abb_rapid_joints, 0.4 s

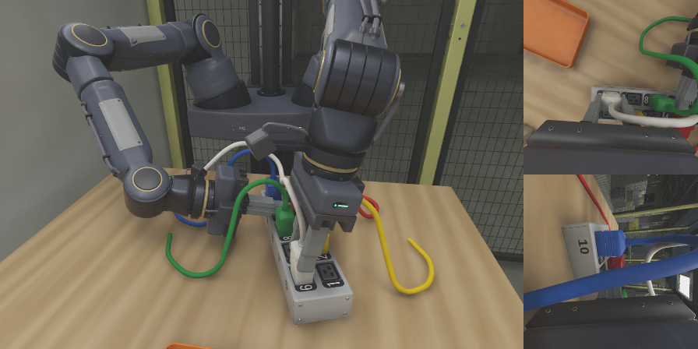R joints 24 80 34 69 19 60 -31, 532 15 55, -17 95 -26, -5 26 97, 0. L joints -17 77 -24 33 16 71 106, 679 38 85, 3 -21 -98, -99 -17 0, 33. Torso joints 579. Camera 1026 -1 380, -89 -3 -46, -2 100 -2
T_ROB_R: MoveAbsJ [24.3,79.7,33.8,69.1,19.3,59.5,-31.3], vmax, fine, tool0;
T_ROB_R: g_MoveTo 0.0;
T_ROB_L: MoveAbsJ [-17.2,77.0,-24.0,33.2,16.1,71.4,105.7], vmax, fine, tool0;
T_ROB_L: g_MoveTo 32.8;
Set_torso [579.3];

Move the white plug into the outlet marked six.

T_ROB_R: MoveAbsJ [23.6,79.9,32.5,68.9,18.1,58.1,-31.2], vmax, fine, tool0;
T_ROB_L: MoveAbsJ [-16.4,79.4,-23.8,33.1,16.2,68.8,105.2], vmax, fine, tool0;
T_ROB_L: g_MoveTo 0.0;
Set_torso [577.6];
